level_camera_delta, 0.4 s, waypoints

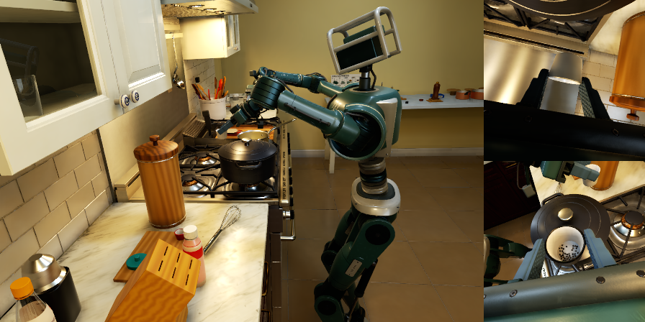R 38 331 1452, -25 57 -78, -96 -1 29, 57. L -101 374 1276, -80 58 14, -17 1 -99, 46. Base. Camera 1565, -2 38 93, 100 6 0

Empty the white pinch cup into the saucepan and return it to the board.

R500499498500500500495 L500499498500500500495 B500475469
